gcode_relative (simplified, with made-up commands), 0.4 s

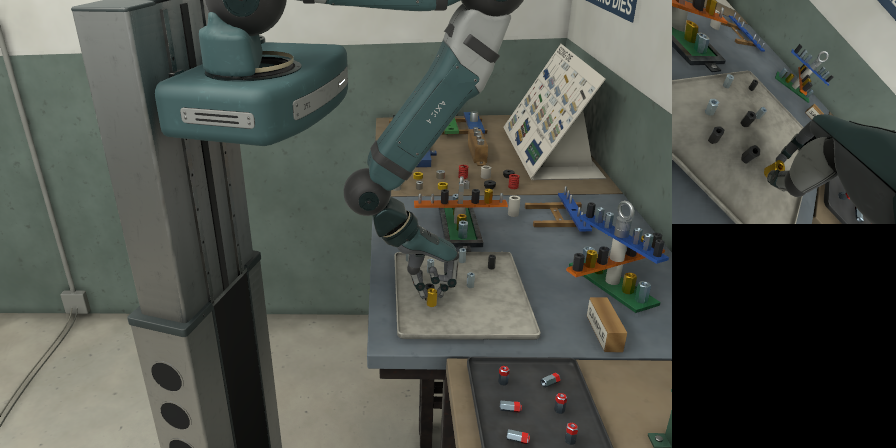R 307 121 48, 0 0 -100, 92 39 0, 5, tips 15 32 124, 16 59 125, 6 44 70. Base. Camera 507 -787 662, -34 82 -46, 93 36 -4

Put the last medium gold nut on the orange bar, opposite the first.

G91 G1 X-14.3 Y61.1 Z55.9 A0.0 B0.0 C11.9 S0.0
M100 (middle) 0.1 0.2 -3.0
